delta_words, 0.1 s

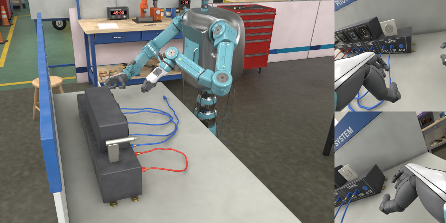R -268 634 1550, 11 31 -94, -99 0 -12, 25, tips 16 19 106, 16 74 107, 7 44 74. L -89 605 1467, -31 92 23, 53 -3 85, 24, tips 16 -20 107, 16 -75 108, 6 -44 74. Base. Camera 710, 1 44 90, 100 -2 0

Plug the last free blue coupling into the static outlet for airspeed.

R right 0 open 1t500500500i500501500m500500500 L right 20 down 7 away 27 cw 9 close 1t500501500i500500500m500500500 B500500500
